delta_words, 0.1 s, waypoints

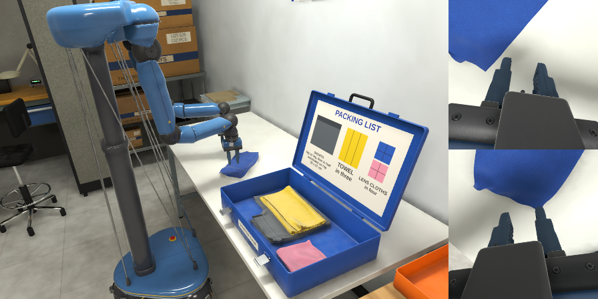R -5 757 1433, 1 100 0, 99 -1 15, 32. L -39 757 1636, 1 100 1, -99 2 -14, 32. Base. Camera 850, -3 43 90, 100 7 0

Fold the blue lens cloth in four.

R left 20 up 1 away 7 cw 12 L right 21 up 1 away 28 cw 12 B500501500
